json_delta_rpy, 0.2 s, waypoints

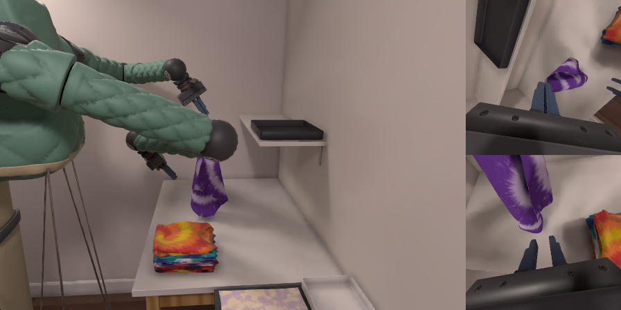R 451 297 1008, 64 9 -77, 14 -99 0, 24. L 591 343 1261, 57 0 -82, -81 -17 -56, 2. Base. Camera 442 -1033 1472, 19 94 -27, 98 -19 2

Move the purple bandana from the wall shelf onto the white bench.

{"right": {"position": {"x": 2.1, "y": 0.7, "z": -1.4}, "rotation": {"roll": 0.4, "pitch": -0.1, "yaw": -0.5}, "grip": 0.18}, "left": {"position": {"x": -0.1, "y": 0.0, "z": 0.1}, "grip": 0.03}}
